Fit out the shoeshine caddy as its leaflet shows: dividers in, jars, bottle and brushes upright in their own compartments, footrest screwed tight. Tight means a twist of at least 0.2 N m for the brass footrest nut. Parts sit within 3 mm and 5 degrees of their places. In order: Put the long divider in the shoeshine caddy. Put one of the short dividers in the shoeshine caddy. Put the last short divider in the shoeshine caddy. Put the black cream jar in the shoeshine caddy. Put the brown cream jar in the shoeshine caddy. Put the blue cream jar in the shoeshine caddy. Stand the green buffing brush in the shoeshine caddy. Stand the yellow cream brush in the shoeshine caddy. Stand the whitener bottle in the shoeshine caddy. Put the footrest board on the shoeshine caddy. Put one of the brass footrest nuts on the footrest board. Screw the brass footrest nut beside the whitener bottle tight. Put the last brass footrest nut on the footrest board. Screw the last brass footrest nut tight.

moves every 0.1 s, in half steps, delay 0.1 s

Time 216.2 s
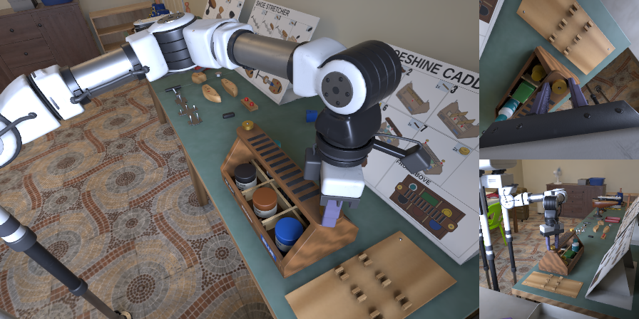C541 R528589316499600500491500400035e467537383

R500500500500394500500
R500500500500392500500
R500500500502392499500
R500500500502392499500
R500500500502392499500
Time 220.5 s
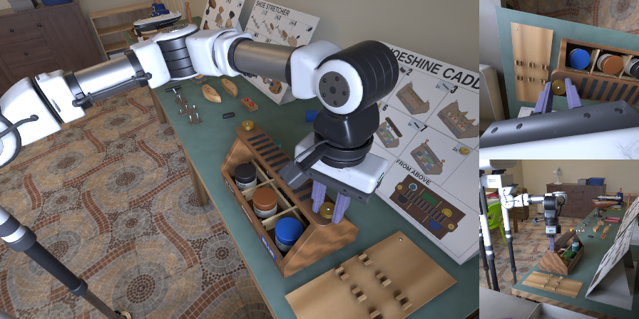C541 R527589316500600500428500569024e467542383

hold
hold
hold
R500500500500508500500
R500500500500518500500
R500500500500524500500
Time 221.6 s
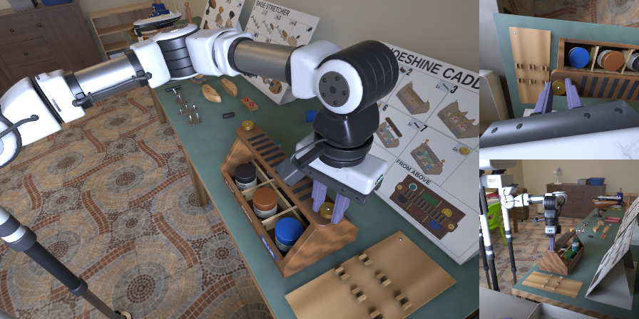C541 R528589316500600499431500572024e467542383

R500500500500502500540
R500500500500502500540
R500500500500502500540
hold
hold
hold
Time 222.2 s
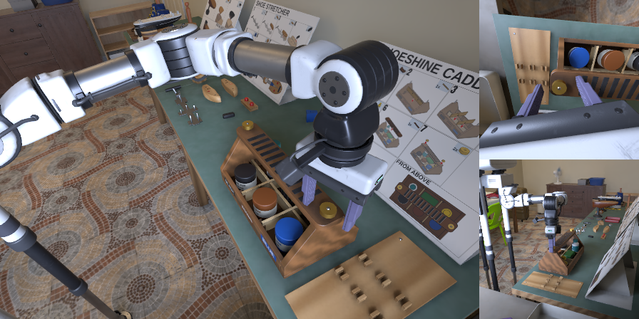C541 R528589316500600499432500573069e467542383

hold
R500498500
R500482500
R500460500
R493440501
R478430502e488452507
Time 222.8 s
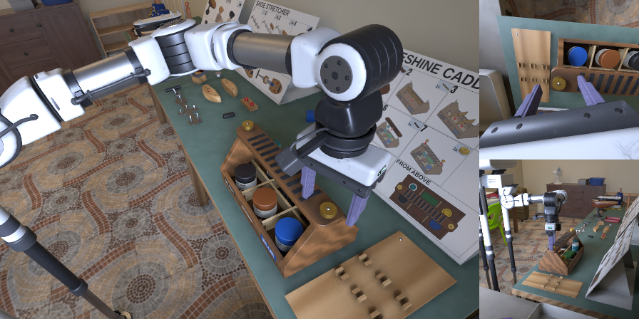C541 R527583316500600499432500573070e467540383

R457430507e475440520
R440432508e467446529
R428438510
R425444510
R431450507
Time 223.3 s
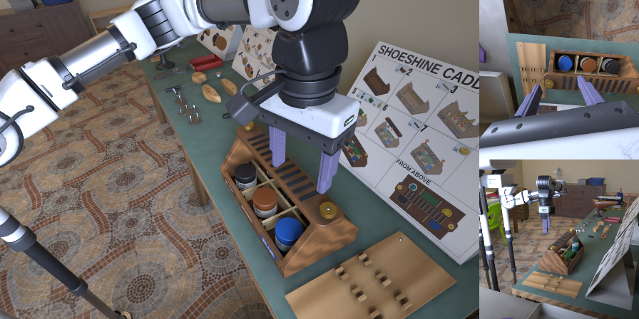C541 R513566318500600499432501573070e461527388

R440458508
R454468507
R467476504
R481486502
hold
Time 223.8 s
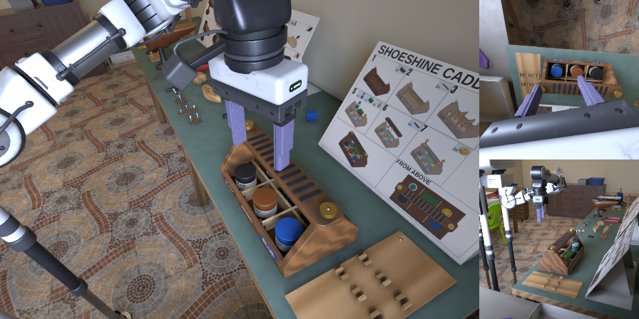C541 R501557319500600499432500573070e454522394

hold
hold
hold
hold
hold
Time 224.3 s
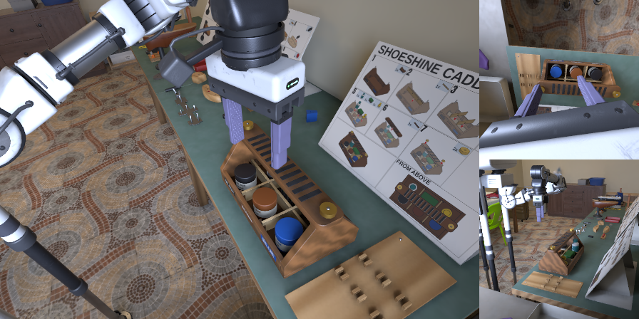C541 R500556319500600499432500573070e454522394

hold
hold
hold
hold
hold
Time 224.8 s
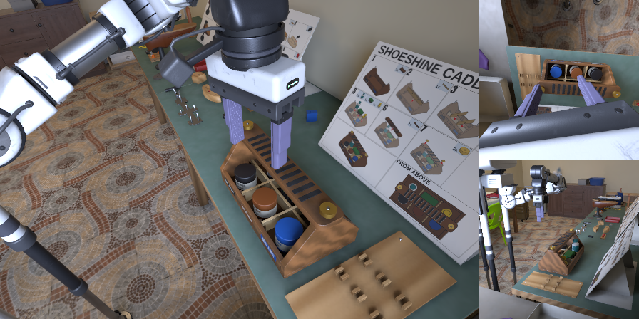C541 R500556319500600499432500573070e454522394

done
